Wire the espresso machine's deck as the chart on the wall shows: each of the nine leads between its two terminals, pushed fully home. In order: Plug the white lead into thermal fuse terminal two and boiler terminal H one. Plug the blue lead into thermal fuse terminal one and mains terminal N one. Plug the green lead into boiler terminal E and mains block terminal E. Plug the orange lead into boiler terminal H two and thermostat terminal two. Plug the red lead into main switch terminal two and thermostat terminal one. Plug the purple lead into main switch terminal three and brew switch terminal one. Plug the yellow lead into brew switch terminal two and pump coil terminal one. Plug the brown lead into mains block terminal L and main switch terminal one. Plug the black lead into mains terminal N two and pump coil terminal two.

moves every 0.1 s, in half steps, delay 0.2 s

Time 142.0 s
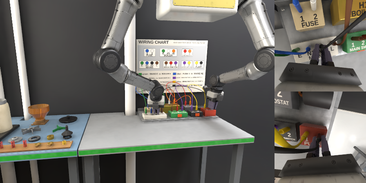C510 R620577522493599515588500547011e645499443 L529579510510588547598500480010e466501446

hold
R501506490490498497500
R502506492487498494500
R501508490
R502512488
R502512488496500499500
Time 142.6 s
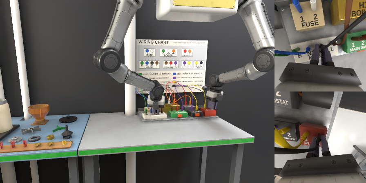C510 R620577522494599511588500548011e645500445 L529579510510588547598500480010e466501446

hold
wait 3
R500508492 L499506497
R501504496494500498510 L499502497498500499510
R501504496494500498509
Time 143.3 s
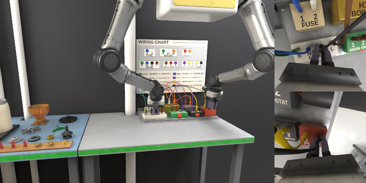C510 R620577522495599511588499548011e645500445 L529579510509588547598500480010e466501446

hold
R501504496 L501502498497500501500
L500500500
R499500502500500500500
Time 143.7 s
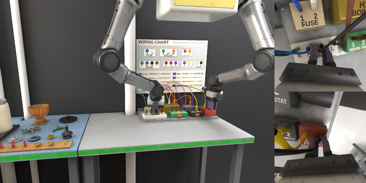C510 R620577522495599509588500548020e645500445 L529580509510588547598500480020e466501446

R503498497 L499500497
R512488476 L496492480e487494490
R524472455 L492480460e476486476
R534454433 L490466438
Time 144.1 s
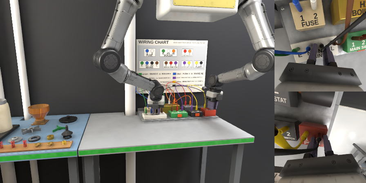C510 R620577521495599509588500548021e645500445 L529579509509588546598500480020e466501446

R534436425500500500525 L489452429500500500524
R526418431 L492436437
R514408442 L497424449
R509416459 L502416461e472474468
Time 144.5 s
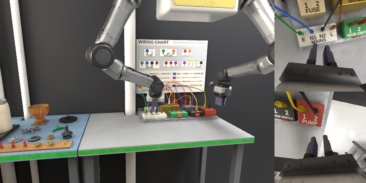C510 R627566507495600509588500548020e652492433 L527571496509588546598500480020e460496438

R506432468 L504416466e474478475
R502462482 L504428474e483482480
L503446482e490488484
L503470490
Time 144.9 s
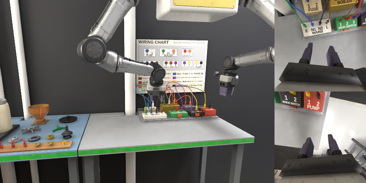C510 R629549499495600509588500548045e658481421 L528552487510588546598500480044e453490430

hold
hold
L500502500
hold
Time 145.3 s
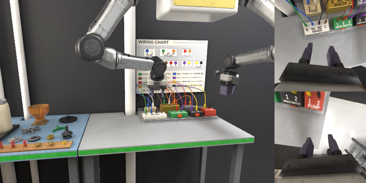C510 R629549499495600509588500548045e658480421 L528548486509588546598500480044e452489429

hold
hold
hold
R501500503
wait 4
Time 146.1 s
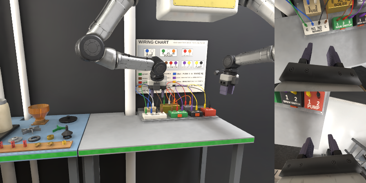C510 R629549499495600509588500548045e658481421 L528548486509588546598500480044e452489429

hold
hold
hold
hold
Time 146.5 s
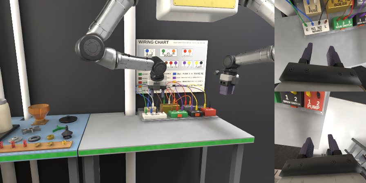C510 R629549499495600509588500548045e658481421 L528548486509588546598500480044e452489429

hold
hold
hold
hold
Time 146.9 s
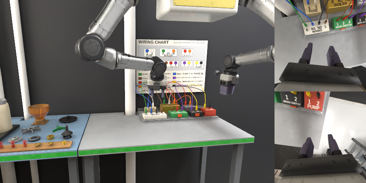C510 R629549499495600509588500548045e658481421 L528548486509588546598500480044e452489429

done
